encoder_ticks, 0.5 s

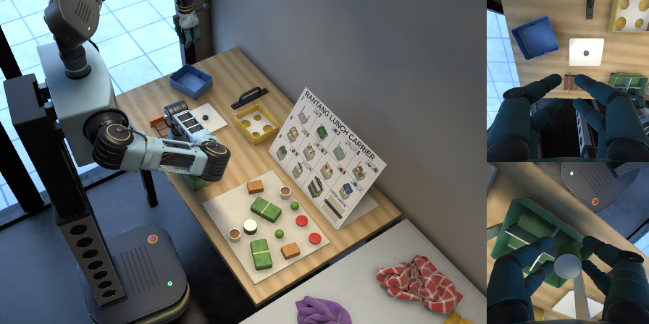R joints 65 17 -104 107 -120 78 141, 308 6 900, 0 0 -100, -71 71 0, 35, tips 19 -26 131, 19 26 131, -19 26 131, -19 -26 131. L joints 102 65 -96 105 -84 93 -41, 463 304 1146, 0 0 -100, 17 -99 0, 15, tips 19 15 131, 19 -15 131, -19 -15 131, -19 15 131. Torso joints 830. Base. Camera 28 -1145 2312, 26 57 -78, 91 -41 0
2786,2244,866,3264,686,2935,3652,35,19,-26,131,19,26,131,-19,26,131,-19,-26,131,3210,2793,957,3241,1093,3111,1580,15,19,15,131,19,-15,131,-19,-15,131,-19,15,131,830,0,0,2048

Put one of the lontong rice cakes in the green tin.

2757,2231,846,3216,659,2902,3637,36,19,-26,131,19,26,131,-19,20,130,-19,-19,129,3210,2793,957,3240,1093,3111,1580,15,19,16,131,19,-15,131,-19,-15,132,-19,15,131,830,0,0,2048
